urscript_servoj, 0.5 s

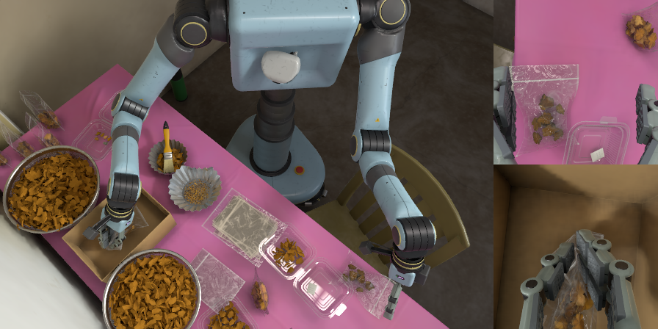R joints 16 41 105 17 -93 -140, 506 -520 43, 36 -39 -85, -60 -79 11, 3. L joints 52 -5 75 -9 -96 51, 702 218 116, 45 7 -89, 71 -64 30, 104. Torso joints 337. Camera 786 -150 1081, -43 2 -90, 6 100 0
servoj([0.2813, 0.7138, 1.8390, 0.2989, -1.6264, -2.4442]) # right
rq_move(247) # right
servoj([0.9138, -0.0849, 1.3145, -0.1498, -1.6716, 0.8924]) # left
rq_move(0) # left
set_torso([0.337])

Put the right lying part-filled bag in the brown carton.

servoj([0.2547, 0.6820, 1.8144, 0.2553, -1.5805, -2.4524]) # right
rq_move(148) # right
servoj([0.9133, -0.0847, 1.3138, -0.1499, -1.6706, 0.8925]) # left
